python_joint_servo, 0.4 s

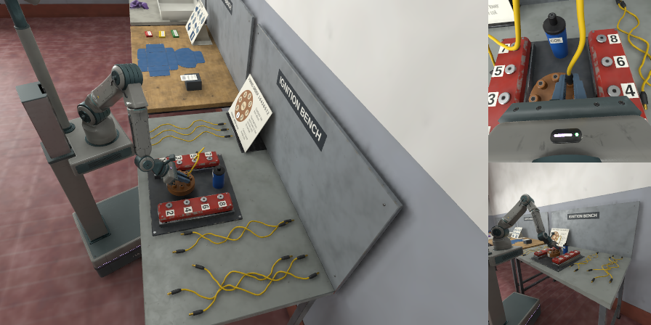R joints 61 40 -23 123 105 55 30, 288 -469 130, 71 -27 -65, -35 -94 1, 13. Torso joints 563. Base. Camera -128 -1338 1210, 47 53 -71, 80 -59 9
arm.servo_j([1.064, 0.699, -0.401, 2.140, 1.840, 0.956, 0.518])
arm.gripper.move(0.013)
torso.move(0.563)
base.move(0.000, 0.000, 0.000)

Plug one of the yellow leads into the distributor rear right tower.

arm.servo_j([1.064, 0.732, -0.393, 2.130, 1.856, 0.950, 0.505])
arm.gripper.move(0.000)
torso.move(0.562)
